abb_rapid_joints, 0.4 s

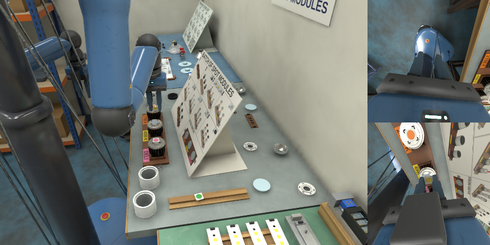R joints -26 -24 134 0 -109 -11, 256 -131 126, 0 0 -100, 60 -80 0, 21. L joints -4 -39 138 0 -99 -149, 198 209 110, 0 0 -100, 46 -89 0, 30. Torso joints 761. Base. Camera -343 -717 605, 66 51 -56, 59 -81 -4
T_ROB_R: MoveAbsJ [-25.6,-24.4,133.7,0.0,-109.2,-11.1], vmax, fine, tool0;
T_ROB_R: g_MoveTo 21.1;
T_ROB_L: MoveAbsJ [-3.6,-39.4,138.2,-0.1,-98.9,-149.0], vmax, fine, tool0;
T_ROB_L: g_MoveTo 30.1;
Set_torso [760.9];
Set_base [0.0,0.0,0.0];

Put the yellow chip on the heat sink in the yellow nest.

T_ROB_R: MoveAbsJ [-26.8,-28.2,132.6,0.2,-104.6,-16.7], vmax, fine, tool0;
T_ROB_R: g_MoveTo 17.2;
